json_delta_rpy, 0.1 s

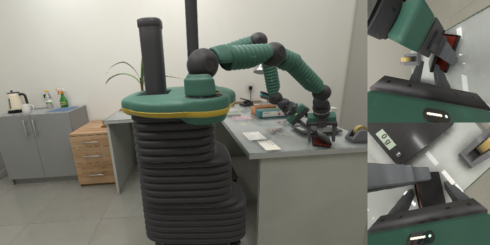R 659 75 782, 24 26 -93, 90 -41 12, 90. L 658 114 821, 73 -33 -60, -55 25 -80, 30. Base. Camera 31 -941 1174, -6 96 -26, 100 4 -6

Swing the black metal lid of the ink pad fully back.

{"right": {"position": {"x": -1.6, "y": -2.9, "z": 0.5}, "rotation": {"roll": 0.0, "pitch": 0.1, "yaw": -0.3}}}
